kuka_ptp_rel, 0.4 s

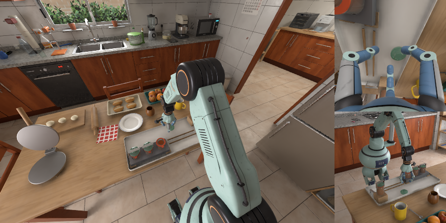R joints 4 36 101 -1 36 19, 486 -36 90, -2 -1 -100, 93 -37 -1, 56, tips 0 -37 147, 31 18 146, -31 18 146. Torso joints 273. Base. Camera 46 176 763, 63 -29 -72, -42 -91 0

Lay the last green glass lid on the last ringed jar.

PTP_REL {A1 3.25, A2 7.32, A3 -7.27, A4 2.32, A5 -0.87, A6 -9.46}
GRIP(45.1)
SET_thumb({thumb_x 0.0, thumb_y 4.3, thumb_z -1.0})
SET_index({index_x -3.5, index_y -1.9, index_z 0.1})
SET_middle({middle_x 3.5, middle_y -1.9, middle_z 0.1})
